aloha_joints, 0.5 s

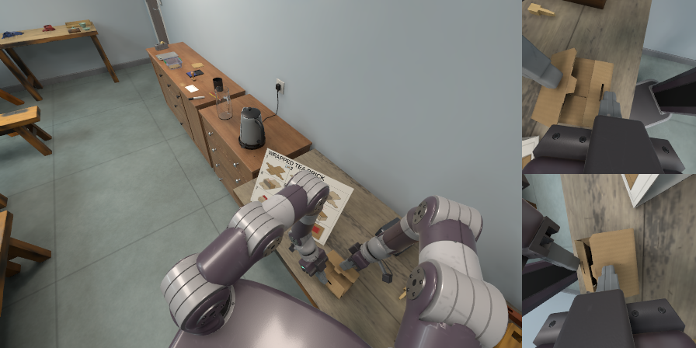R joints 6 58 25 86 41 31 -107, 400 -149 88, -19 36 -92, 85 -41 -33, 0. L joints -25 74 9 98 -85 -38 -8, 327 -87 68, -22 -58 -78, -89 45 -8, 0. Torso joints 860. Base. Camera 15 31 934, 61 27 -75, 41 -91 0
[-0.433, 1.284, 0.154, 1.713, -1.489, -0.671, -0.144, 0.00, 0.103, 1.014, 0.429, 1.509, 0.712, 0.538, -1.866, 0.00, 0.860, 0.000, 0.000, 0.000]

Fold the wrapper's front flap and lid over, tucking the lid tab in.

[-0.387, 1.391, 0.077, 1.601, -1.717, -0.761, 0.101, 0.00, 0.083, 1.004, 0.486, 1.523, 0.797, 0.493, -1.943, 0.00, 0.859, 0.000, 0.000, 0.000]
